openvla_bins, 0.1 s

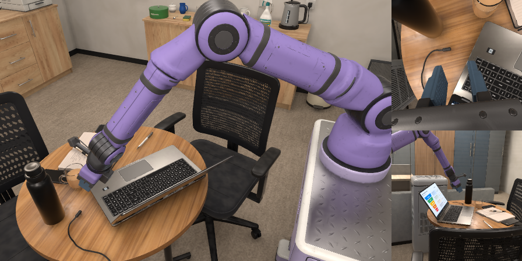R -326 154 901, -48 59 65, 34 -56 76, 34. Camera 805, 0 -81 -58

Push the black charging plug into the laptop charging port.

124 129 132 129 127 128 92
